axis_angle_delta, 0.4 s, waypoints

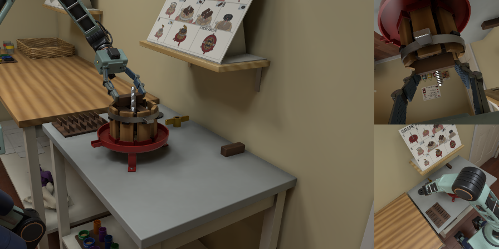R 479 -65 201, 4 -86 -50, 100 5 0, 83. Base. Camera 19 -1106 550, 51 77 -37, 84 -54 5

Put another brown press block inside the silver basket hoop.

position: 0.0 -0.3 -0.3; rotation: -0.54 -0.59 0.60 0.6; gripper: 7.2
base: 0.1 0.1 0.0
